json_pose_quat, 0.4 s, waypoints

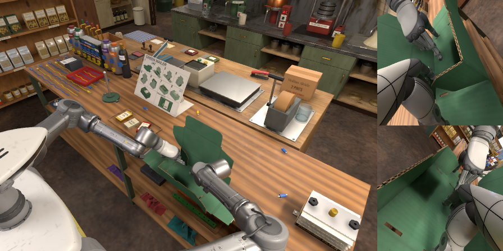R 650 -46 13, 24 0 -97, 1 100 0, 75, tips 9 -11 132, 16 114 133, 6 47 80, -11 43 72. L 649 135 22, 34 16 -93, -36 93 3, 73, tips 9 10 133, 17 -110 134, 7 -47 80, -11 -43 71. Base. Camera 101 -423 935, 58 48 -65, 64 -77 0
{"right": {"position": [0.650, -0.046, 0.013], "rotation": [0.121, 0.005, 0.993, 0.001], "gripper": 0.075, "thumb": [0.009, -0.011, 0.132], "index": [0.016, 0.114, 0.133], "middle": [0.006, 0.047, 0.080], "ring": [-0.011, 0.043, 0.072]}, "left": {"position": [0.649, 0.135, 0.022], "rotation": [0.186, -0.178, 0.965, 0.050], "gripper": 0.073, "thumb": [0.009, 0.010, 0.133], "index": [0.017, -0.110, 0.134], "middle": [0.007, -0.047, 0.080], "ring": [-0.011, -0.043, 0.071]}, "base": [0.000, 0.000, 0.000]}

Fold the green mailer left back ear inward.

{"right": {"position": [0.647, -0.046, -0.001], "rotation": [0.115, 0.002, 0.993, -0.002], "gripper": 0.060, "thumb": [0.010, -0.006, 0.134], "index": [0.021, 0.115, 0.132]}, "left": {"position": [0.650, 0.136, 0.021], "rotation": [0.185, -0.179, 0.965, 0.049], "gripper": 0.069, "thumb": [0.009, 0.011, 0.133], "index": [0.017, -0.102, 0.136], "ring": [-0.010, -0.043, 0.071]}}
